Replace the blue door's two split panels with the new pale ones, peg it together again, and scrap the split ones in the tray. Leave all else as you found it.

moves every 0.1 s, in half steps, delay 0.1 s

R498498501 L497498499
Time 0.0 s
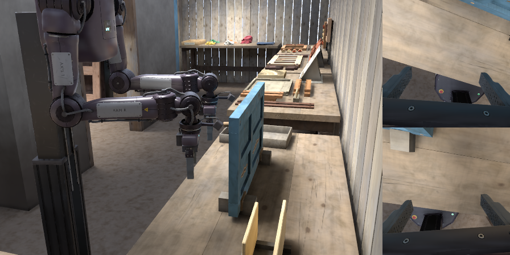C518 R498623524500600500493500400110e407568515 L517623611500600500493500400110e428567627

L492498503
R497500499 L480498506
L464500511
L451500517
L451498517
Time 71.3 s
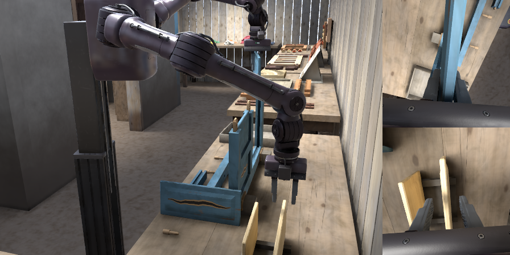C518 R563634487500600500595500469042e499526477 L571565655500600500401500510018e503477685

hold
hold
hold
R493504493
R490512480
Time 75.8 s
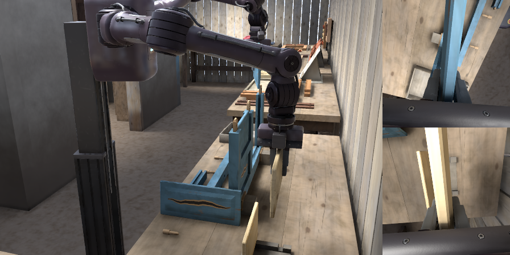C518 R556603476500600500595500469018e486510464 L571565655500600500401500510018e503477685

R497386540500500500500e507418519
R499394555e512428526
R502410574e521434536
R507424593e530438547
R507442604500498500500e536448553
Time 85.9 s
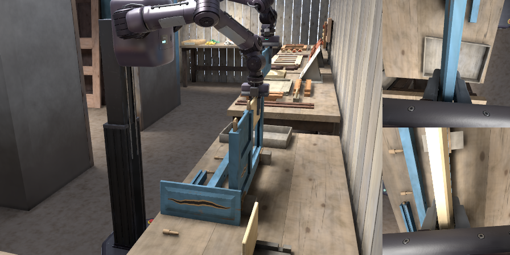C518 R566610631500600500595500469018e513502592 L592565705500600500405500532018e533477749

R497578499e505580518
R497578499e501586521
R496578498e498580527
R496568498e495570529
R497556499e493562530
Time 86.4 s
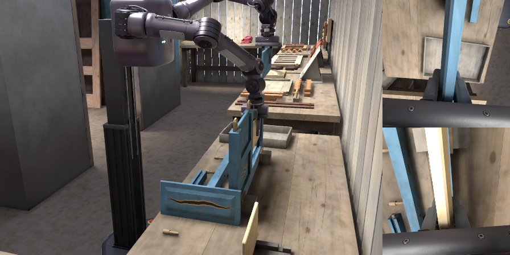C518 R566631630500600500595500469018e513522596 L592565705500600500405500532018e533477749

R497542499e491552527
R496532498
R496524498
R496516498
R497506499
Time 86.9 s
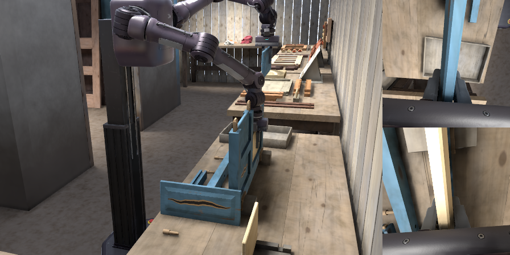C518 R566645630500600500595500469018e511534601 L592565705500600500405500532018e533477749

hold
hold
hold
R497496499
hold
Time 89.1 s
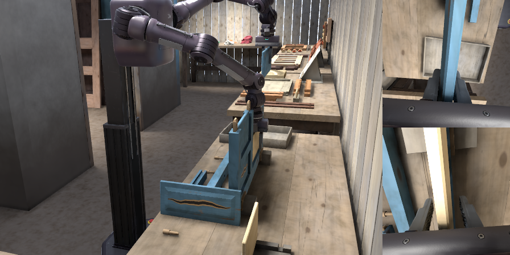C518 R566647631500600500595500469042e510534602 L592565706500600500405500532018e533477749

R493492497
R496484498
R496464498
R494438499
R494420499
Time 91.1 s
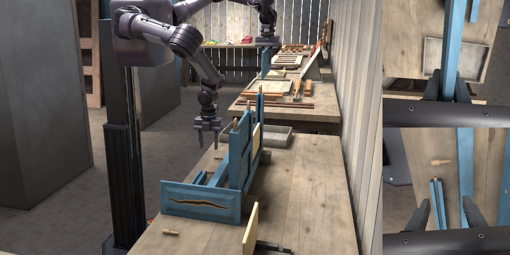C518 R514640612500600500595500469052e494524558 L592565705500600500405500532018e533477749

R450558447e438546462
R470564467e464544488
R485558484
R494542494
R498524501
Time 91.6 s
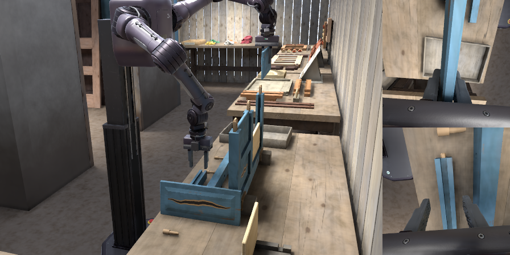C518 R504656601500600500595500469052e481535550 L592565705500600500405500532018e533477749

R498508501
hold
hold
hold
hold
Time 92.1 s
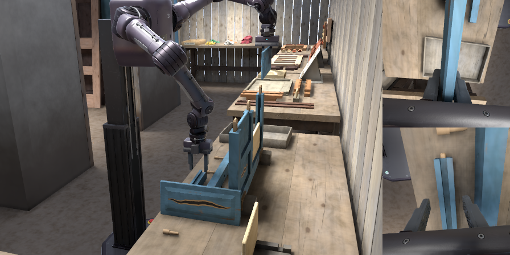C518 R504658602500600500595500469052e481537551 L592565705500600500405500532018e533477749

R500500500
hold
R500498500
hold
hold
R494504490
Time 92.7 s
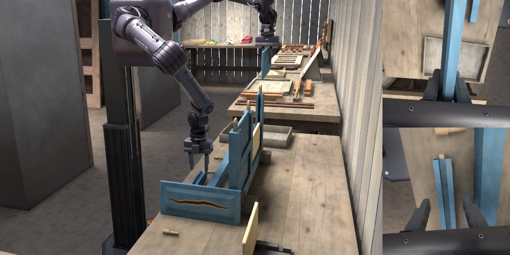C518 R505658602500600500595500469052e481537551 L592565705500600500405500532018e533477749

R489508476
R482512457e464504478
R476518440e454504472
R476526440e464504480
R482532452e472512489
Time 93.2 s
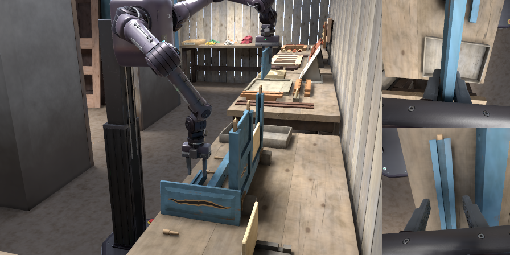C518 R502661593500600500595500469052e475537547 L592565705500600500405500532018e533477749

R486540471e478526500
R494542487e492530510
R498536497
R498526501
R498514501
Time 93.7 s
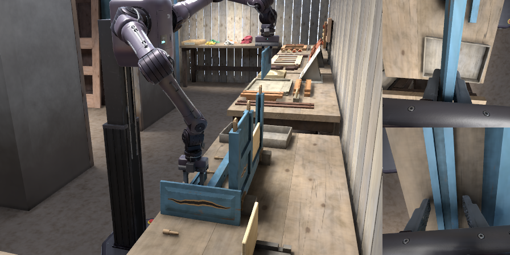C518 R499671585500600500595500469052e470543547 L592565705500600500405500532018e533477749

hold
hold
R497498499500500500460
R497500499500500500460
R497500499500500500460
hold
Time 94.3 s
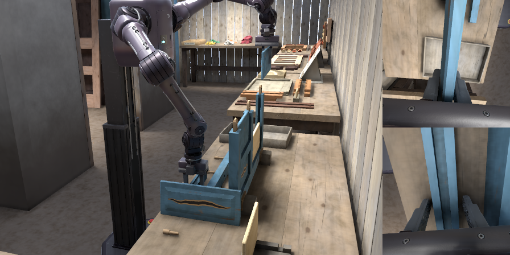C518 R499674586500600500595500469052e471544548 L592565705500600500405500532018e533477749

hold
R498498501500500500462
hold
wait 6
R499496498
R499486498
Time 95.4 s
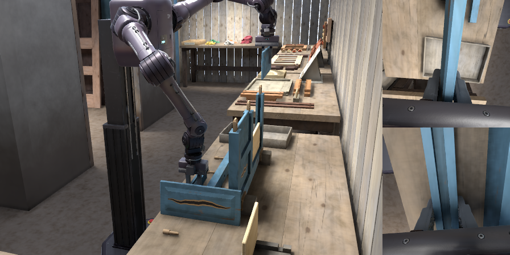C518 R499673586500600500595500469032e471544548 L592565705500600500405500532018e533477749

R497470499
R498446501
R503426505
R514416517e502460485
R524412534e517464494
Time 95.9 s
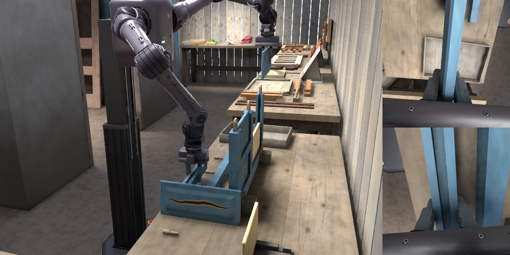C518 R500660586500600500595500469032e468538544 L592565705500600500405500532018e533477749

R538408549e534470505
R546406558e545474514
R551406562e553474521
R550406563e558474527
R550406563e559470529
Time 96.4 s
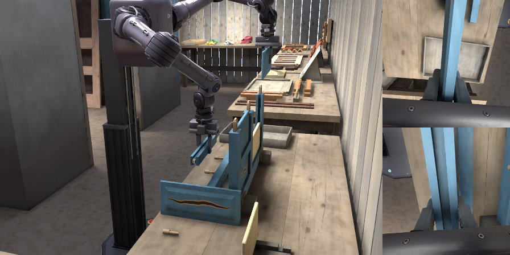C518 R511637599500600500595500469032e476529545 L592565705500600500405500532018e533477749

R550406563e560468535
R547406563e566452544
R549406561e569426553
R549406561e564402559 Le505496490
R550406560e554396565
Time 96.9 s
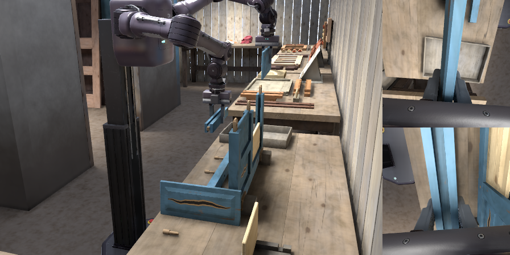C518 R526609618500600500595500468032e493516556 L592565705500600500405500532018e533477749

R552408555e539404565
R557410549e527418561
R561420537e520436558
R567430526e514440560
R570440517e512454556
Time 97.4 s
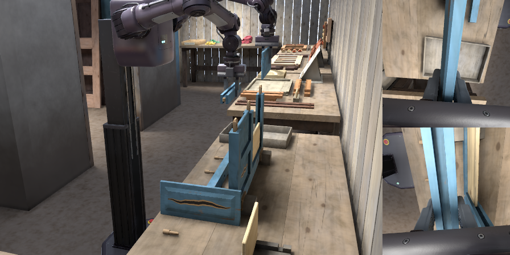C518 R543586632499600500595501469032e503492573 L592565706500600500405500532018e533477749

R572452509e513476551
R571476495e516496544
R564496485e516508537
R549504483e514512529
R529504486e510510522
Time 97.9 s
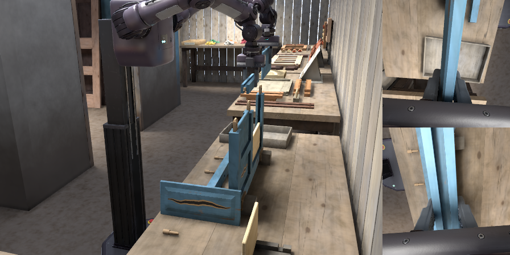C518 R562578632499600500595501469032e507486585 L592565706500600500405500532018e533477749

R512502492
hold
hold
hold
hold
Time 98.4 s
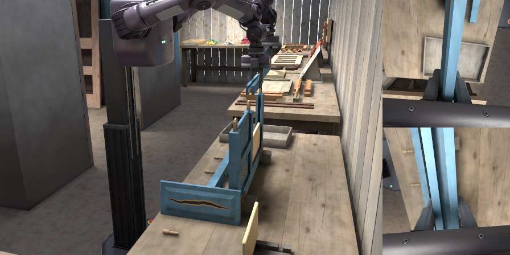C518 R566579631500600500595500469032e508487588 L592565705500600500405500532018e532477749

hold
R493498497
hold
hold
hold
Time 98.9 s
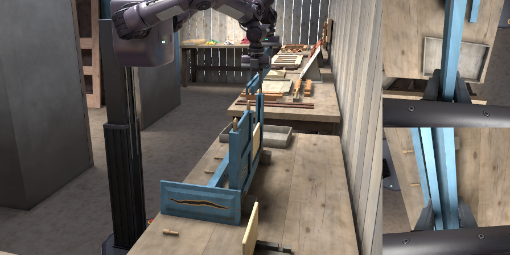C518 R565579631500600500595500469032e508487587 L592565705500600500405500532018e532477749

R497502499
R499508498
R497512499
R496514498502500499500
R496518498
R496520498503500498500
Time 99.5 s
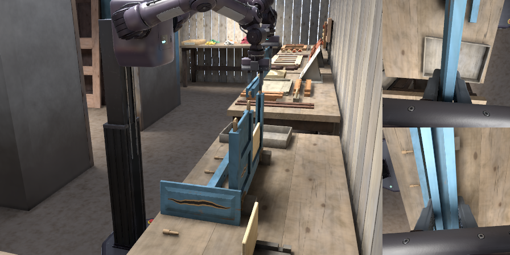C518 R566582631500600500595500469032e508488587 L592565706500600500405500532018e532477749

R494520499
R494518499
R498518501502500499500
R498518504503500498500
R497518502
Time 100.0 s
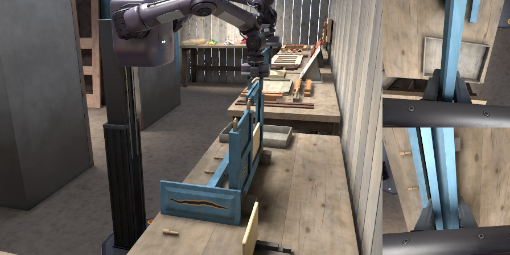C518 R566588631501600502595500469032e509492586 L592565705500600500405500532018e532477749

R497516499
R497512499
R497510499
R494508499
R494504499
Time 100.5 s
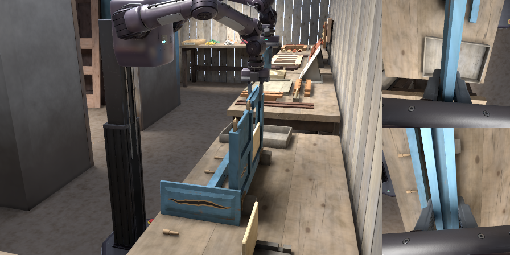C518 R566593632501600503595500469032e510495586 L592565705500600500405500532018e532477749

R495500496
R494498494
R493498493
R495498492
R496498493
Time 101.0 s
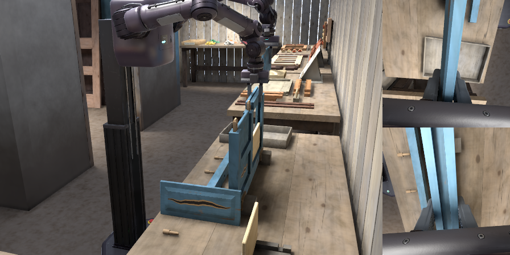C518 R566594631501600503595500469032e510496585 L592565705500600500405500532018e532477749

R495500492
R495502492498500501500
R496506493
R494508494496500500500
R495510496
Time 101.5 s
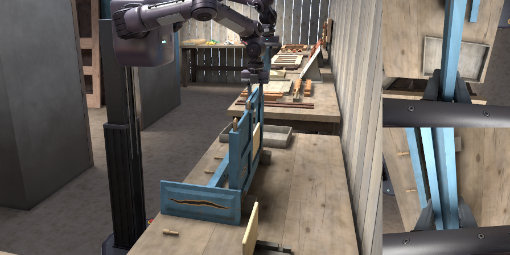C518 R566594631501600503595500469032e510496586 L592565706500600500405500532018e532477749

R496512498498500501500
R496512498498500501500
R495508496
R493502493
hold
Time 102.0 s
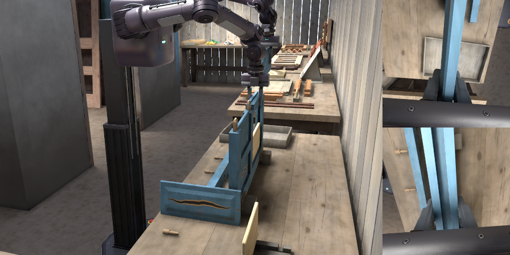C518 R566598631500600500595500469032e511498588 L592565705500600500405500532018e533477749

hold
hold
R495504496502500499500
R497510499503500498500
R497524499
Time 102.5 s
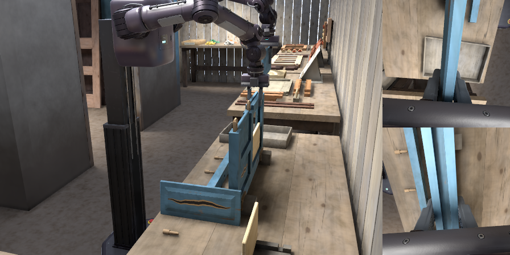C518 R566598631500600500595500469032e511498587 L592565706500600500405500532018e532477749

R497536499e508522516
R497544499500500500500e508524521
R497548499
R497548499
R496546498
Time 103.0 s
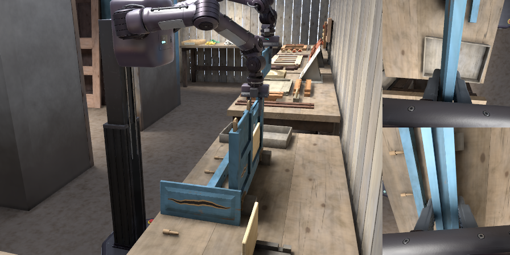C518 R566610631500600502595500469032e512504589 L592565705500600500405500532018e532477749

R496546498
R497546499
R497544499
R497540499
R496532498
